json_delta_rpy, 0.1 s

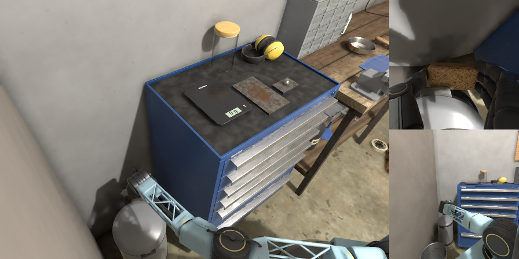R 987 -327 411, 22 -33 -92, -88 -47 -5, 105, tips 0 -67 176, 30 57 178, 0 61 178, -30 61 178. Camera 675 314 1609, 5 -68 -73, -99 -13 5

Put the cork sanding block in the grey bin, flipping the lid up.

{"arm": {"position": {"x": -0.5, "y": 8.2, "z": 21.8}, "rotation": {"roll": 1.5, "pitch": 0.7, "yaw": 1.4}, "grip": 0.59}}
